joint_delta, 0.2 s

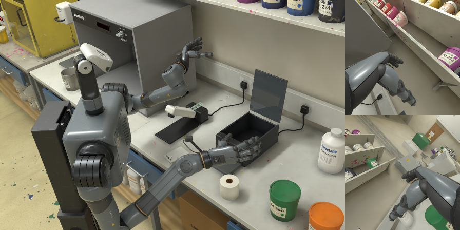R joints -1 1 -32 122 -44 -28 116, 557 -16 373, 66 75 0, 73 -64 25, 96, tips 17 -13 122, 29 106 124, 6 107 125, -18 107 121. L joints -8 48 11 140 -36 -87 145, 441 479 501, 93 37 5, 37 -92 -13, 96, tips 17 13 122, 29 -106 124, 6 -107 125, -18 -107 121. Torso joints 756. Camera 441 -1082 1234, -9 82 -57, 99 5 -10

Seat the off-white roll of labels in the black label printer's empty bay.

R492496501495493512503500 L491497497499493506508500 T525
